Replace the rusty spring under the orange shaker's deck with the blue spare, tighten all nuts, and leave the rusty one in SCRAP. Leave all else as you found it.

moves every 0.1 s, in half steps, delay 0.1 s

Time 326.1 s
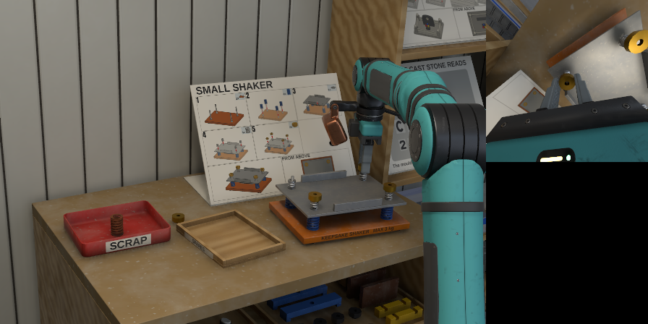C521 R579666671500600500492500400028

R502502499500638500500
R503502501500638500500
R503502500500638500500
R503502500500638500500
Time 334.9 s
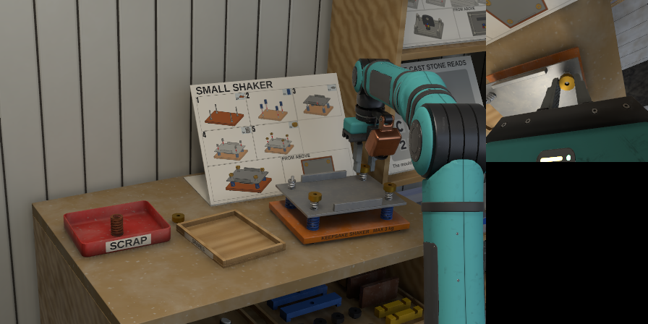C521 R579667671500600500596500530027

R502502501500410500500
R502500501500372500500
R504500500500364500500
R504500498500362500500
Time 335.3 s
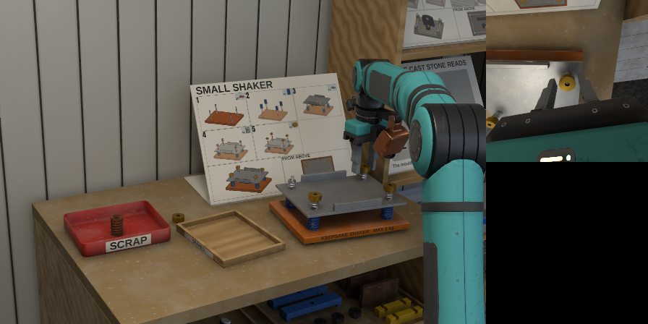C521 R579667671500600500576500565041

R504502499500362500500
R502500499500362500500
R502500501500364500500
R502500500500364500500
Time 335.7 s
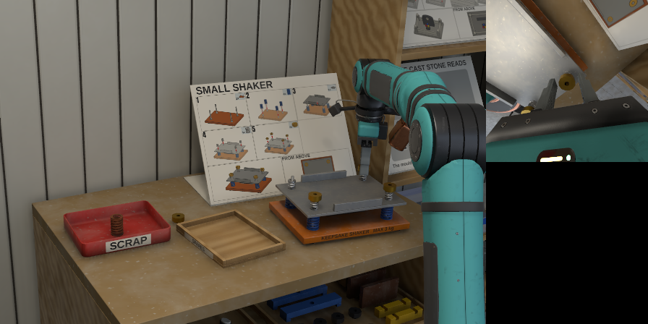C521 R579667671500600500506500600041

R504502501500364500500
R503502499501362503500
R503500499501362503500
R503500500501362501500
